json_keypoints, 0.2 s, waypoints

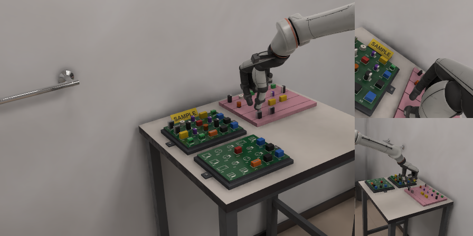R 781 42 76, 3 1 -100, 100 0 3, 5, tips 21 48 177, 22 85 178, 9 62 106, -14 57 94, -30 56 84. Base. Camera -234 803 654, 81 -39 -44, -46 -88 -8
{"arm": {"points": [777.4, 41.1, 195.7, 769.0, 42.4, 75.3, 793.5, 42.4, 76.1], "thumb": [21.2, 47.5, 177.0], "index": [22.2, 85.0, 178.1], "middle": [9.0, 61.7, 105.7], "ring": [-14.1, 56.9, 93.7], "little": [-30.4, 55.7, 84.2]}, "base": [0.0, 0.0, 0.000]}

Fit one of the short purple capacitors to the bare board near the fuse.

{"arm": {"points": [814.9, -1.4, 195.5, 808.8, -0.3, 75.1, 833.1, -0.3, 76.3], "thumb": [21.3, 47.6, 177.0], "index": [21.8, 85.5, 177.9], "middle": [8.8, 61.5, 105.9], "ring": [-14.1, 56.6, 93.2], "little": [-30.7, 56.3, 83.4]}, "base": [-0.1, -0.1, 0.000]}
